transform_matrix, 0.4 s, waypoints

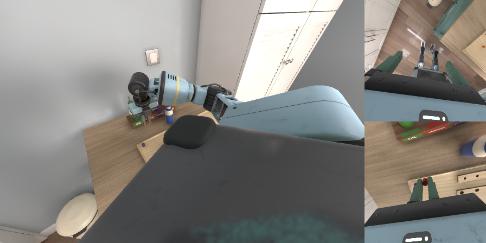R 480 -391 999, 12 -5 -99, -41 -91 0, 14. L 341 132 1274, 0 0 -100, 0 -100 0, 110. Base. Head -60 42. Camera 92 -73 1420, 37 -64 -67, -87 -50 0
right matrix: 0.903 -0.411 0.124 0.480 -0.408 -0.912 -0.055 -0.391 0.136 -0.001 -0.991 0.999; gripper: 0.014
left matrix: 1.000 0.001 0.000 0.341 0.001 -1.000 0.000 0.132 0.000 0.000 -1.000 1.274; gripper: 0.110
base: 0.000 0.000 0.000
head: -1.049 0.732

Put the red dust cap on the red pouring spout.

right matrix: 0.902 -0.412 0.128 0.544 -0.408 -0.911 -0.059 -0.451 0.141 0.001 -0.990 1.057; gripper: 0.000
left matrix: 1.000 0.001 0.000 0.341 0.001 -1.000 -0.001 0.132 0.000 0.001 -1.000 1.274
